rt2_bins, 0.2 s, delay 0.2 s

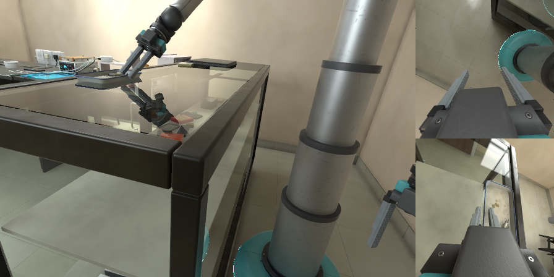R 416 -391 952, 67 28 -69, 65 -66 37, 17. L 79 236 716, 16 5 -99, -20 -98 -8, 78. Camera 546 327 1048, -46 -80 -38, -88 47 8

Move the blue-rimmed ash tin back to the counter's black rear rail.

0 128 128 128 128 128 128 201 128 128 128 128 128 128 6
